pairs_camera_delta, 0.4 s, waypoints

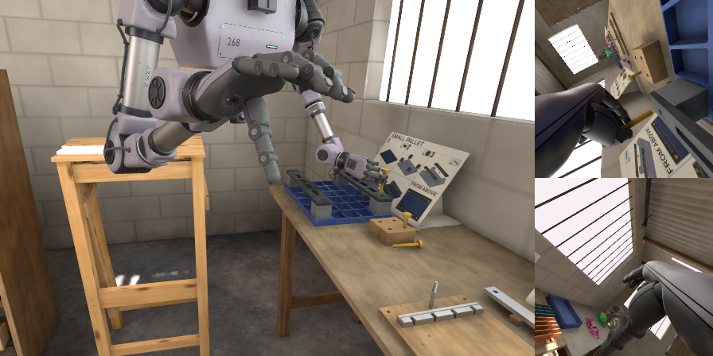R 36 -44 325, 52 74 -43, 53 -67 -52, 96, tips 15 -12 123, 26 105 124, 5 106 125, -16 106 122, -40 102 103. L 410 0 1105, 97 24 5, 3 -31 95, 4, tips 15 -38 124, 21 -57 126, 5 -56 125, -12 -42 56, -28 -39 52. Base. Camera 482, 3 -95 -31

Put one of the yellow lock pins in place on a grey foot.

R: position x=+0 y=+0 z=+0 thumb thumb_x=+0 thumb_y=+0 thumb_z=+0 index index_x=+0 index_y=+0 index_z=+0 middle middle_x=+0 middle_y=+0 middle_z=+0 ring ring_x=+0 ring_y=+0 ring_z=+0 little little_x=+0 little_y=+0 little_z=+0 | L: position x=+3 y=+12 z=+5 rotation rx=+2.9 ry=+1.3 rz=-3.9 grip=-4 thumb thumb_x=+3 thumb_y=-17 thumb_z=-6 index index_x=-1 index_y=+10 index_z=-4 middle middle_x=+0 middle_y=+9 middle_z=-4 ring ring_x=+0 ring_y=+0 ring_z=+1 little little_x=+0 little_y=+0 little_z=+1 | base forward=+0 left=+0 turn_left=+0.0
